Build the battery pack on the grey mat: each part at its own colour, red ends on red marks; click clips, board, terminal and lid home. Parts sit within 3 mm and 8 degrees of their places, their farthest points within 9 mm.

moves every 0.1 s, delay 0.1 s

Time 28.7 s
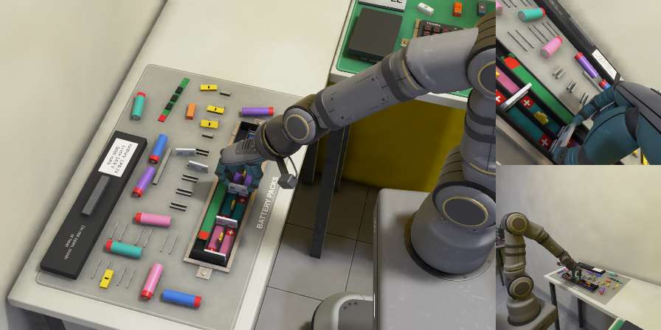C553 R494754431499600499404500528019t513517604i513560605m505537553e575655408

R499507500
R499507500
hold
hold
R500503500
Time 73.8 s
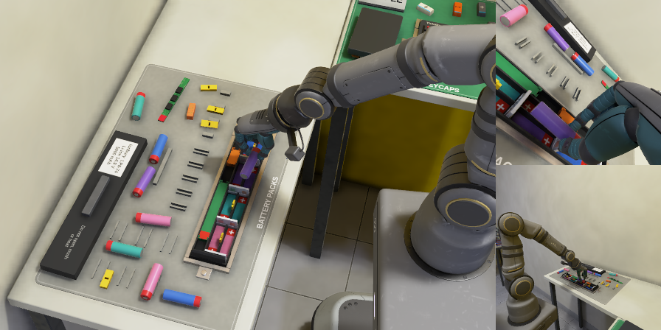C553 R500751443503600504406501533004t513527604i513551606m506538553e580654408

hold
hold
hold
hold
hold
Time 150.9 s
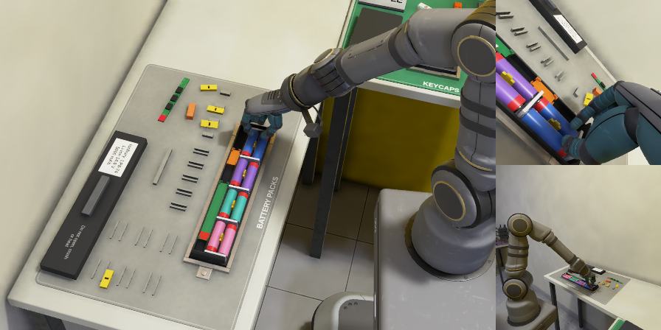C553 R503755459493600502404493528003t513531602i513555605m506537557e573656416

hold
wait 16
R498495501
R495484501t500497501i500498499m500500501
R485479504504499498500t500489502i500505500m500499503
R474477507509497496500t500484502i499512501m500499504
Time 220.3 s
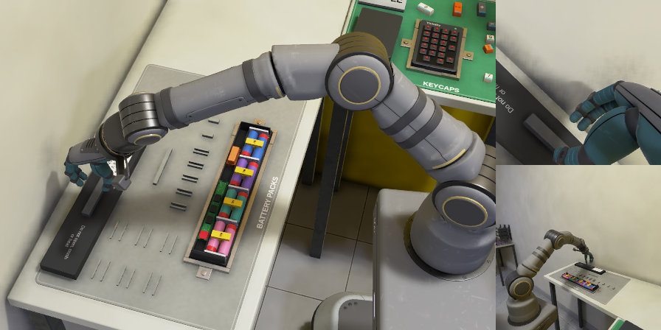C553 R433749426500600500405500531029t513519605i518560605m503560605e534679424

R500520500t500505500i500496500m500496500
Rt500504500i500496500m500496500
Rt500504500i500496500m500496500
R500502500t500504500i500496500m500496500
Rt500504500i500496500m500496500
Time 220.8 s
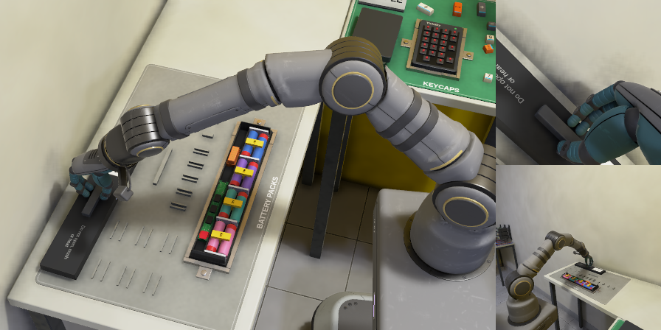C553 R433755426500600500405500531016t513526605i518554605m503554605e532680423

Rt500504500i500496500m500496500
Rt500499500i500496500m500496500
Rt500503499i500499500m500499500
Rt501508498i500497499m500499499
Rt501514496i500494498m500498499
Rt501515495i499493497m500496498
Ri499492497m500495498
hold
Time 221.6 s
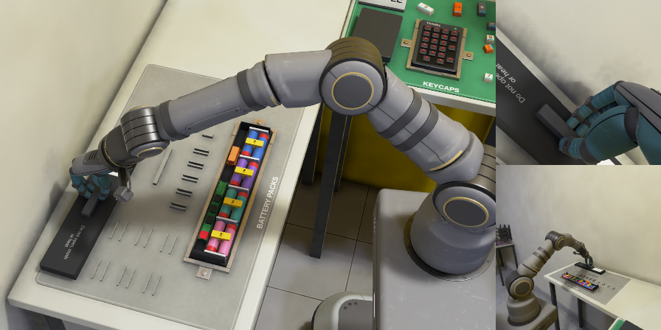C553 R433755426500600500405500531010t513529604i517551605m503552605e532680423

R500498501
R500493501
R501485501
R505476501
R512470502
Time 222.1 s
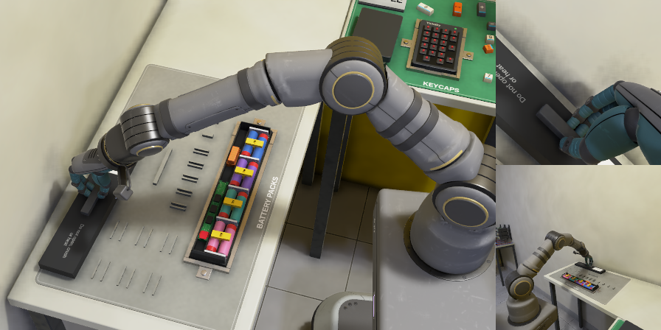C553 R433753426500600500405500531010t513529604i517551605m503552605e533679424

R530471503500499500500
R548477504
R563485506e553458499
R571492507500499500500
R575497508
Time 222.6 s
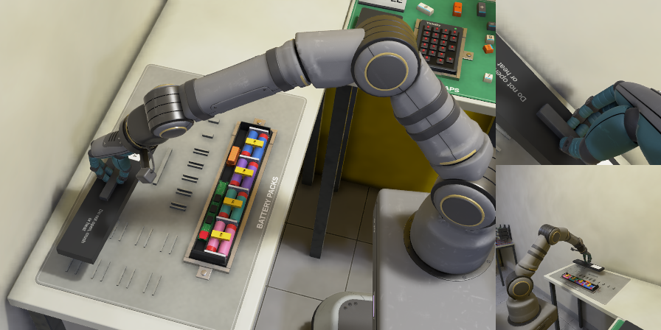C553 R447743427499600500405499530010t513529604i517551605m503552605e549666423

R576500508500499499500
R576500507500499499500
R575501507500499499500
R569503507500499499500
R561506507
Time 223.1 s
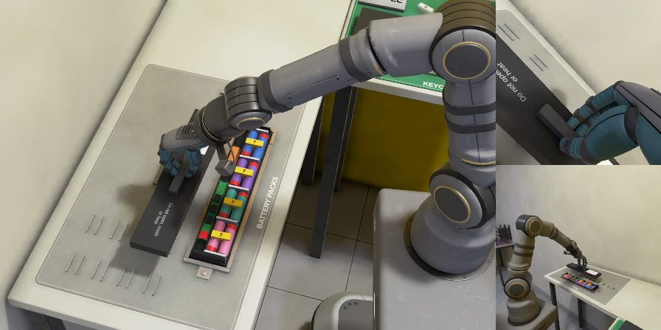C553 R476742429499600500404499529010t513529604i517551605m503552605e571655412

R546509507
R532510505
R519508504
hold
R504502501500499499500
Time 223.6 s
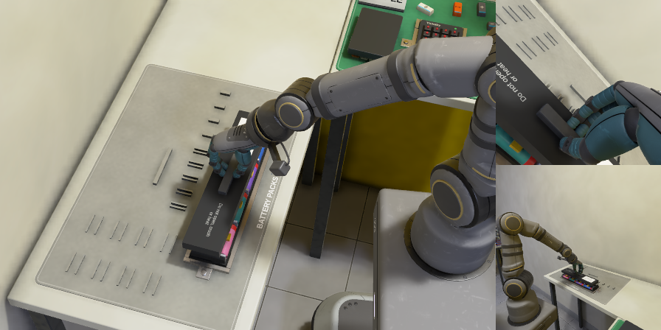C553 R491746431500600500404500528010t513529604i517551605m503552605e577655402

R501501501
hold
hold
hold
R499502500501499501500
R499504500501498502500
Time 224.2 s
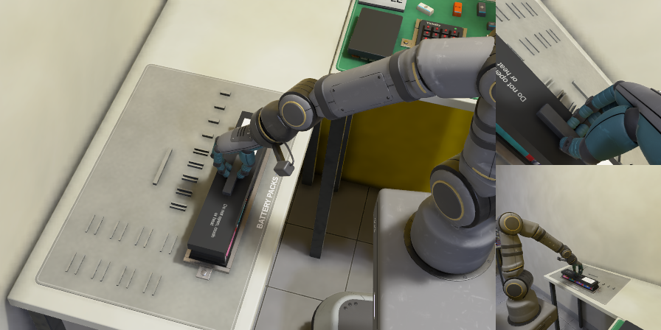C553 R492746431500600500404500527010t513529604i517551605m503552605e577655403

R499506500
R500507500
R500508501
R500508500
R499507501
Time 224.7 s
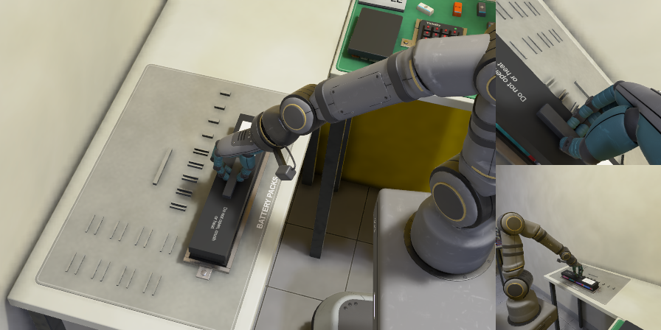C553 R492749431499600501403498526010t513529604i517551605m503552605e576655405

R499507501t500512496i500491497m501494497
R499507501
R500507500
R500505500
hold
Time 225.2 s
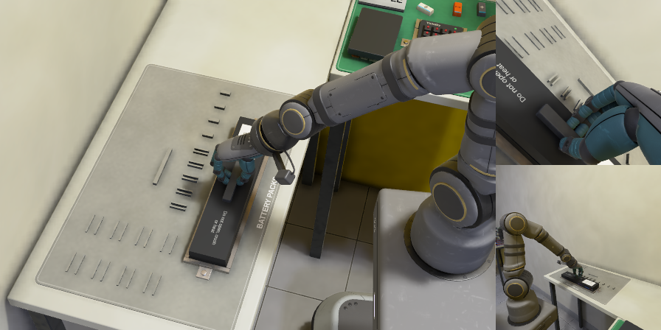C553 R492752431499600501403498526010t512529604i518551605m504551605e575655407

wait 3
R500503500
R500505500
R500506500
R499508500
R499509500
R499510500
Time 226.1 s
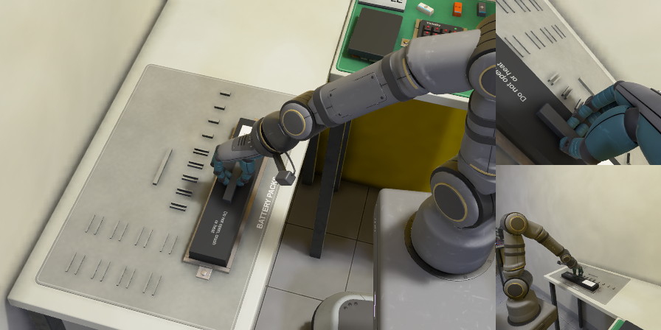C553 R492752431498600501403498526010t512529604i518551605m504551605e575655407

Rt502513496m500496499
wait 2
R499504499t501511497i500493498
R499501499t500505499i500497499m500498499
R499500499t500499500i499500500m500501500
R499498500t500499500i500501500
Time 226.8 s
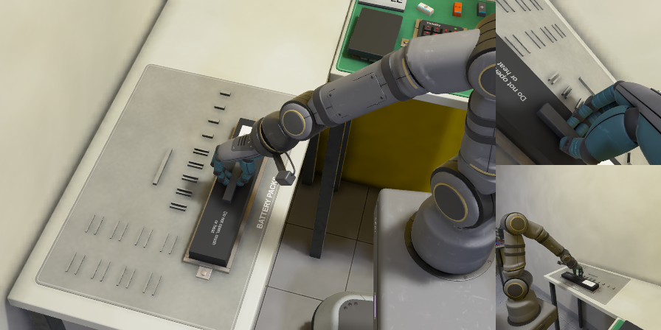C553 R492752431499600501403498526011t513529604i518552605m504552605e575655407

R499489500t500498500i500502500m500502500
R500479500t500498500i500502500m500502500
R500469500t500495500i500504500m500504500
R500465500t500489500i500510500m500510500
R500464500t500488500i500510500m500510500
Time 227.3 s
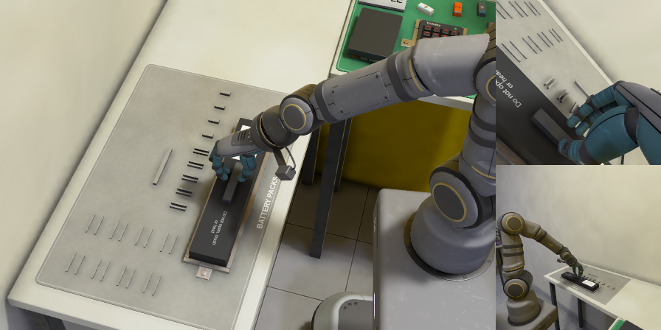C553 R492746431498600501403498526020t512524604i518556605m504556605e579655402

R500464501
R500464501e512503477
R500465501e510504479
R499474500i500501500m500501500e507503485
R499485500
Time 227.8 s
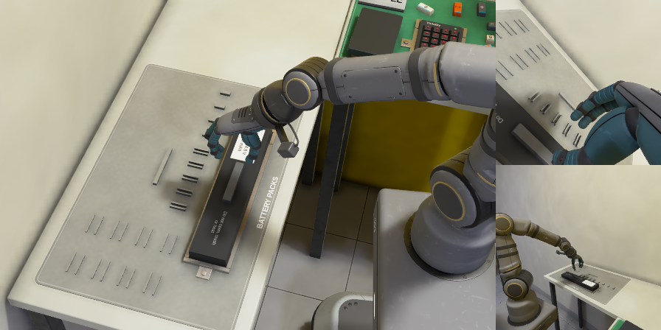C553 R492732431498600501403498526039t512514604i518565605m504565605e583656393

hold
hold
hold
hold
hold
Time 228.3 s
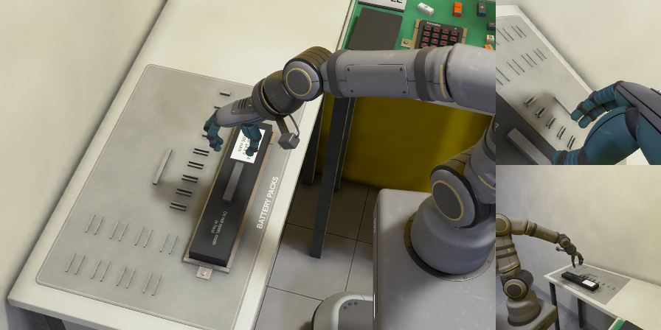C553 R492730431499600501403498526040t512514604i518566605m504566605e584656393

hold
R499500501
hold
hold
hold
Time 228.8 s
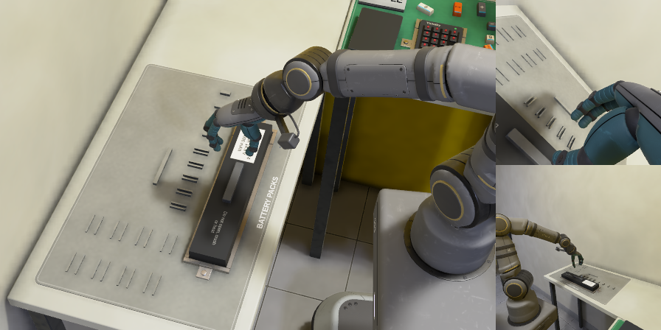C553 R492730431499600501403498526040t512514604i518566605m504566605e584656393

hold
Rt500499500
done
